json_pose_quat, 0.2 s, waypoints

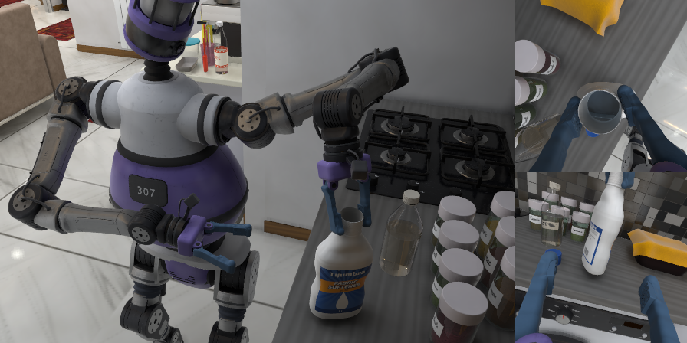R 330 321 141, -5 100 -7, 100 5 0, 100. L 324 542 266, 30 26 -92, 67 -75 0, 42. Camera 969 578 787, -79 -27 -55, -32 95 0
{"right": {"position": [0.330, 0.321, 0.141], "rotation": [0.492, -0.506, -0.530, -0.470], "gripper": 0.100}, "left": {"position": [0.324, 0.542, 0.266], "rotation": [0.070, -0.915, -0.350, -0.189], "gripper": 0.042}}

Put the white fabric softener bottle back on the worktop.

{"right": {"position": [0.330, 0.299, 0.148], "rotation": [0.494, -0.504, -0.531, -0.470]}, "left": {"position": [0.324, 0.568, 0.268], "rotation": [0.095, -0.871, -0.447, -0.182], "gripper": 0.032}}
